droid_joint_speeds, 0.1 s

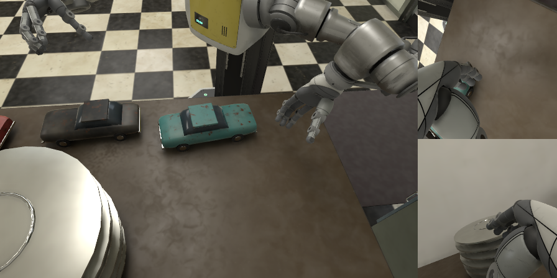R joints 51 55 -19 110 -99 46 -124, 592 -65 293, 6 87 -49, 93 13 33, 104, tips 9 -10 133, 25 112 135, 7 113 135, -11 113 131. L joints -28 83 49 117 -72 93 46, 379 469 159, 73 6 -68, 55 55 63, 104, tips 6 31 123, 25 -132 122, 7 -132 123, -11 -132 118. Torso joints 501. Camera 806 535 655, -46 -36 -81, -64 77 2

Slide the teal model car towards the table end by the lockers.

[-0.02, -0.01, -0.01, -0.01, 0.00, -0.01, -0.02, 0.00, 0.000, 0.000, 0.000, 0.000, 0.000, 0.000, 0.000, 0.000, 0.000, 0.000, 0.000, 0.000, 0.22, 0.21, -0.46, -0.01, 0.49, -0.24, 0.48, 0.00, 0.000, 0.000, 0.000, 0.000, 0.000, 0.000, 0.000, 0.000, 0.000, 0.000, 0.000, 0.000, 0.006]
